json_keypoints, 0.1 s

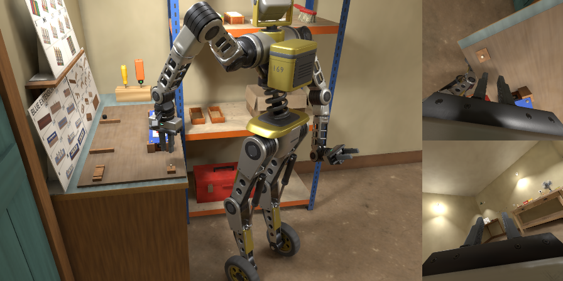R -292 -202 781, -84 22 49, 12 97 -22, 40. L 104 489 925, 1 0 -100, 95 32 1, 22. Base. Camera -746 1095 1504, 63 -62 -47, -70 -72 -1
{"right": {"points": [-191.1, -227.8, 721.7, -295.9, -230.7, 787.3, -288.7, -172.6, 773.9]}, "left": {"points": [103.2, 489.6, 1044.8, 123.8, 496.1, 925.0, 84.2, 482.6, 924.7]}, "base": [0.0, 0.0, 0.000]}

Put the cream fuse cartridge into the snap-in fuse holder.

{"right": {"points": [-190.9, -227.8, 721.5, -295.6, -230.7, 787.2, -288.4, -172.5, 773.8]}, "left": {"points": [70.6, 505.9, 1038.2, 90.8, 510.0, 918.2, 50.3, 502.1, 918.2]}, "base": [0.1, 0.0, 0.000]}
